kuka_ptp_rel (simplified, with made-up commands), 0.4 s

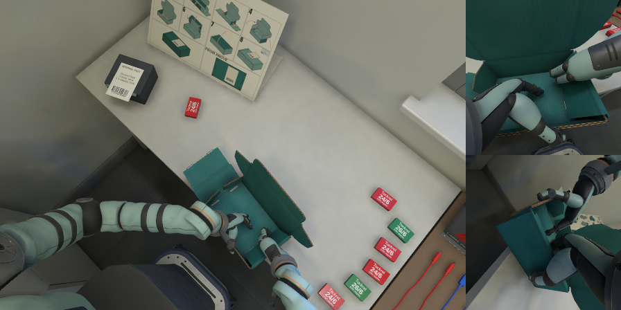R joints 47 49 -75 100 54 -32 -9, 439 -104 28, 36 -3 -93, 14 99 2, 36, tips 13 16 104, 17 64 105, 3 66 105. L joints 23 13 -43 99 47 -88 102, 385 -28 38, -27 -55 -79, -90 -14 40, 81, tips 15 6 102, 18 -87 105, 6 -92 105. Torso joints 310. Base. Camera 320 -52 1058, 22 19 -96, 68 -73 1

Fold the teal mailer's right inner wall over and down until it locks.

R: PTP_REL {A1 -0.51, A2 -0.72, A3 0.43, A4 -0.27, A5 -1.86, A6 -3.07, A7 1.93}
R: GRIP(22.7)
R: SET_thumb({thumb_x 0.4, thumb_y 5.6, thumb_z -1.4})
R: SET_index({index_x -0.3, index_y -5.6, index_z -0.4})
R: SET_middle({middle_x 0.0, middle_y -4.3, middle_z -0.5})
L: PTP_REL {A1 0.03, A2 -0.01, A3 -0.01, A4 -0.05, A5 0.01, A6 0.01, A7 0.00}
L: SET_thumb({thumb_x -1.0, thumb_y 2.2, thumb_z 0.5})
L: SET_middle({middle_x -1.7, middle_y 1.8, middle_z 1.0})
